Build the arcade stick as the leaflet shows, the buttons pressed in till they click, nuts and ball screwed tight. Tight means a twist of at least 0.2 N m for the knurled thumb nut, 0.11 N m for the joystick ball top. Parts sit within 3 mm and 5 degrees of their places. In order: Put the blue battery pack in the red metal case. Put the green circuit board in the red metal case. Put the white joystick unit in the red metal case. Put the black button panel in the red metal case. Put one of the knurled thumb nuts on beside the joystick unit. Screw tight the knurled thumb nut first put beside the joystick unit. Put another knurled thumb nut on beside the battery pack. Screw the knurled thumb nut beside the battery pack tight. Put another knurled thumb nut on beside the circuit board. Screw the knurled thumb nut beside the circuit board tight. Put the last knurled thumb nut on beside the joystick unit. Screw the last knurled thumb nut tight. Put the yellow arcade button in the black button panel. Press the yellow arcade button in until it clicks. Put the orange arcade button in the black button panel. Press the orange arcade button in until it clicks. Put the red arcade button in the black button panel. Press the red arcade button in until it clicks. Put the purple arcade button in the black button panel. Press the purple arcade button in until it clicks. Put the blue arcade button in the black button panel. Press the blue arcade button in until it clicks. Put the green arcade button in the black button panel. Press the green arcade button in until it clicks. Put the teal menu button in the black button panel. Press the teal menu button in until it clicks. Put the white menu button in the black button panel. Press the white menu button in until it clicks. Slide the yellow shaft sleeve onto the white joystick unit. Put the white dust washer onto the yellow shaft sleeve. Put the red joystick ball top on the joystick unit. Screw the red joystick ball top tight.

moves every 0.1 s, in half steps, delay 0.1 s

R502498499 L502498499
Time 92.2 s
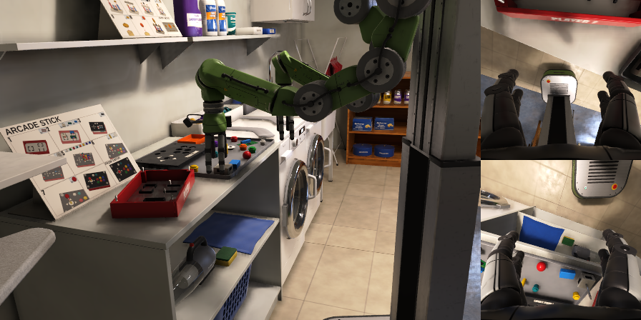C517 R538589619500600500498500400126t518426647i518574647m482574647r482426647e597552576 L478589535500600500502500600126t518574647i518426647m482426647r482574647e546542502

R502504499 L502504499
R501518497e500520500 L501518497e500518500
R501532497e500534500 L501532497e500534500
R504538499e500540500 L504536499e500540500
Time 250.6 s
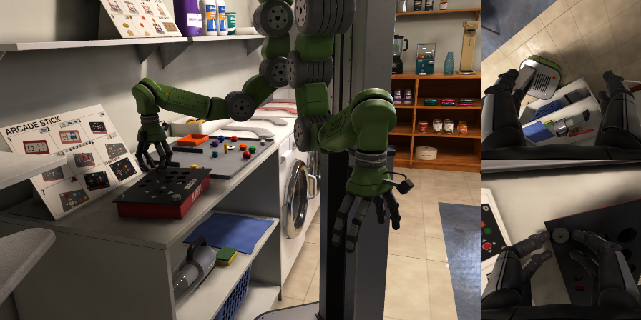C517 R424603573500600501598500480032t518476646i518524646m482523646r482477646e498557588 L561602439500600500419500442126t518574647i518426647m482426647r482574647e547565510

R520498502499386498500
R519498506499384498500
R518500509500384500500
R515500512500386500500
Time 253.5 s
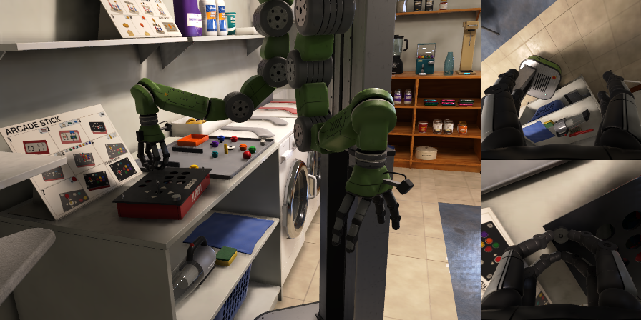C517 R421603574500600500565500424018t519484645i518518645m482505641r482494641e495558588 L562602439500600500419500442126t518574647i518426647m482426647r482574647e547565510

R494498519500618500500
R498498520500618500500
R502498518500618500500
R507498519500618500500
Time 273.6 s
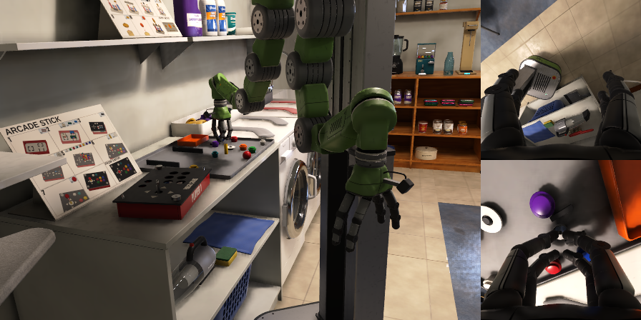C517 R474613707500600500437500578005t519490647i518510646m482510647r482490647e507560637 L562602439500600500419500442126t518574647i518426647m482426647r482574647e547566510

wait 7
R503500497
R507500491
R512500487
R514500487
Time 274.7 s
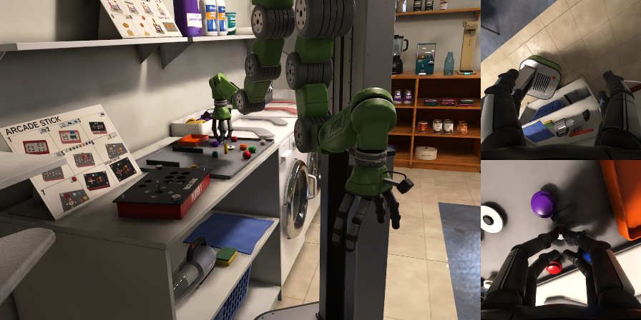C517 R475613705500600501437500578005t519490647i518511646m482510647r482490647e508561636 L562602439500600500419500442126t518574647i518426647m482426647r482574647e547566510

R512500487
R512500485
R512502485
R512502487
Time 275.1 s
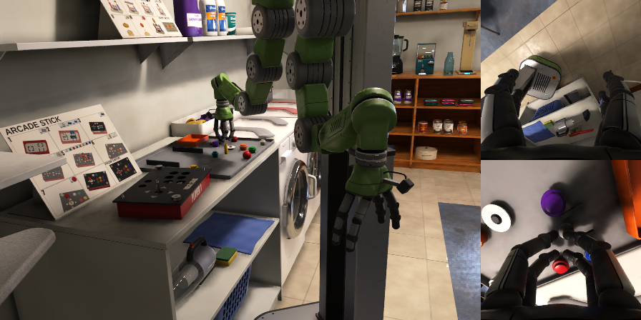C517 R477613703500600501437499578006t519489647i518511646m482510647r482490647e509563633 L562602439500600500419500442126t518574647i518426647m482426647r482574647e547566510

R511502490
Ri500499500
R503502497
hold
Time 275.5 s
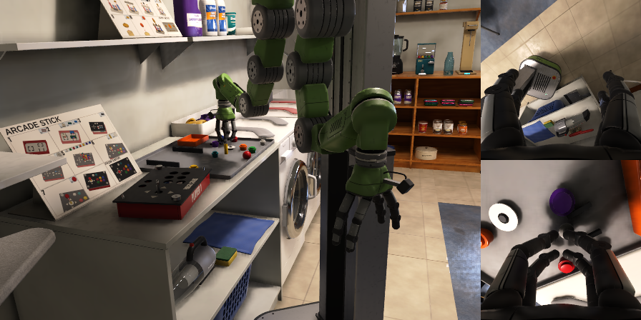C517 R479613702500600501437499578006t519489647i518511646m482510647r482490647e510563632 L562602439500600500419500442126t518574647i518426647m482426647r482574647e547566510

Ri500499501
R502488499t500495500i500505501m500506500r500494500
R501470497t500489500i500512501m500511500r500489500
R502458499500496500500t500486500i500515500m500515500r500486500
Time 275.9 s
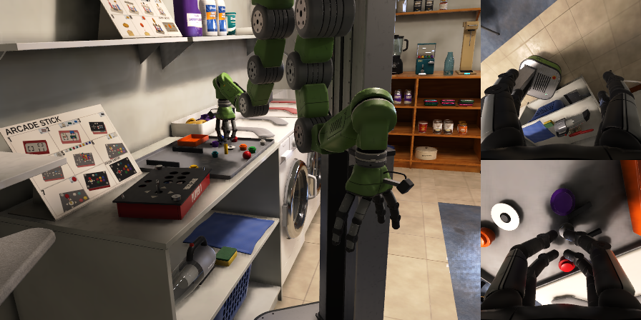C517 R479610702500600501437500578016t519484647i518516647m482515647r482485647e510563633 L562602439500600500419500442126t518574647i518426647m482426647r482574647e547566510

R502458499498488501500i500511499m500511500r500489500
R503470501498488501500
R500484500
R500496500499498498500
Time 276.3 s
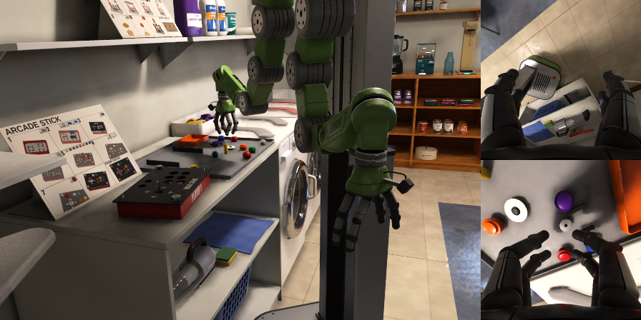C517 R479604702500600500432500574036t519474647i518526646m482526647r482474647e509562634 L562602439500600500419500442126t518574647i518426647m482426647r482574647e547566510

hold
R501498497500500500500
hold
hold
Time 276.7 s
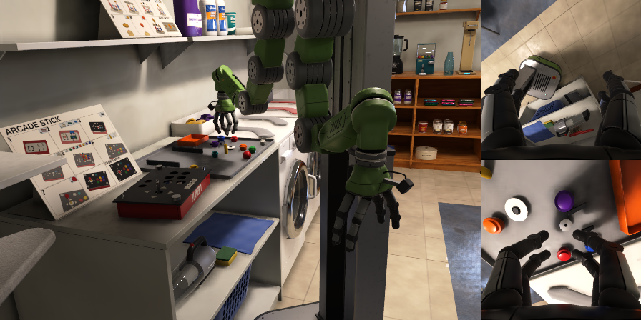C517 R479604702500600500432500573037t519474647i518526646m482526647r482474647e509562634 L562602439500600500419500442126t518574647i518426647m482426647r482574647e547566510

hold
R496514501500512500500
R492532503500522500500
R492542503500524500500
R494542502503518501500
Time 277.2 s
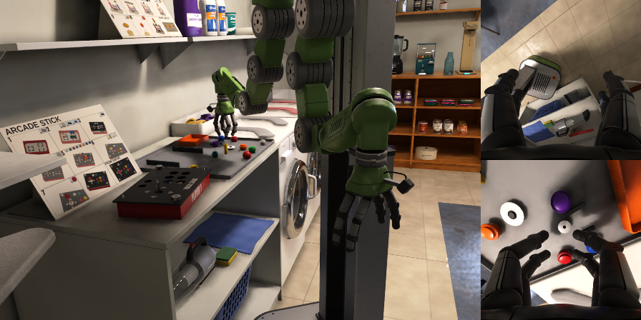C517 R477610703500600499442501581037t519474647i518526646m482526647r482474647e509562634 L562602439500600500419500442126t518574647i518426647m482426647r482574647e547566510

R498536501503510501500
R502526499
R501512497
R501502497
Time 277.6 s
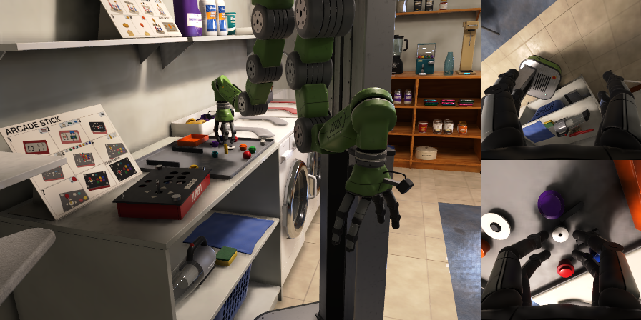C517 R477616703500600500446500584037t519474647i518526646m482526647r482474647e509563634 L562602439500600500419500442126t518574647i518426647m482426647r482574647e547566510

hold
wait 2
Rt500506500i500495500m500495500r500505500
Rt500512500i500489500m500489500r500511500
Rt500508500i500488500m500489500r500511500
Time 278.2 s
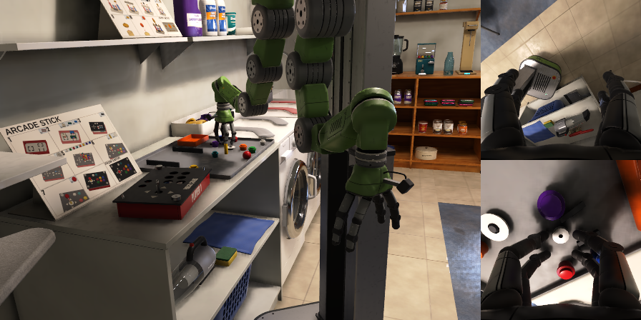C517 R477616703500600500445500584031t519478647i518524646m482524647r482476647e509563633 L562602439500600500419500442126t518574647i518426647m482426647r482574647e547566510

Rt500506500i500495500m500495500r500505500
Rt500503499i500498499
Rt500508497i500492497m500494498r500506498
Rt500512495i500485494m500488495r500512495
